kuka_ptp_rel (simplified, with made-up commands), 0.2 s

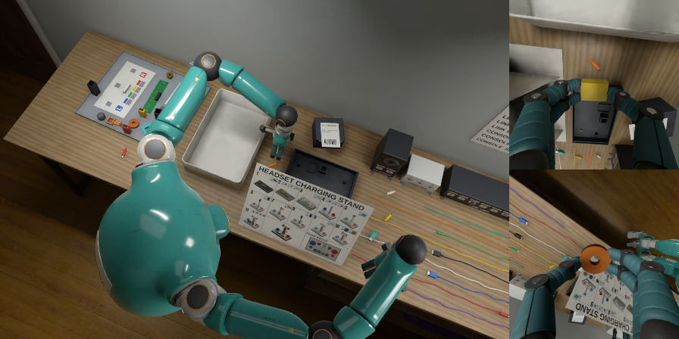R joints 120 70 -89 73 -70 98 33, 550 -319 331, -1 0 -100, -100 8 1, 32, tips 0 -25 145, 12 26 146, -12 23 146. L joints 107 69 -91 104 -79 76 105, 482 220 161, 0 0 -100, 65 76 0, 35, tips 0 26 145, 12 -26 146, -12 -26 146. Torso joints 455. Base. Camera 73 -368 1492, 20 37 -91, 93 -37 6

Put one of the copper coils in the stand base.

R: PTP_REL {A1 -0.09, A2 -0.09, A3 -0.02, A4 -0.27, A5 -0.01, A6 -0.01, A7 -0.20}
R: GRIP(17.0)
L: PTP_REL {A1 0.00, A2 -0.17, A3 -0.01, A4 -0.19, A5 0.02, A6 0.04, A7 -0.03}
L: GRIP(20.4)
SET_base({forward 8.0, left -18.5, turn_left -1.56})
